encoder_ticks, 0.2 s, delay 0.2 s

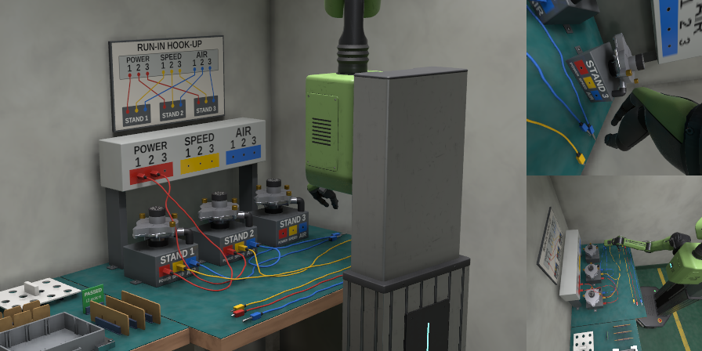R joints 15 29 95 -69 -16, 562 -436 126, 4 -62 -78, 100 9 -3, 9, tips 16 29 125, 15 64 126, 6 43 74, -10 40 66. Torso joints 714. Base. Camera -1167 1240 733, 76 -62 -21, -64 -77 -1
2222,2380,3133,1257,1864,9,16,29,125,15,64,126,6,43,74,-10,40,66,714,0,0,2048

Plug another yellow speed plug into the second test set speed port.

2162,2448,3016,1415,1966,9,15,30,125,14,64,126,6,43,74,-10,40,66,714,0,0,2048
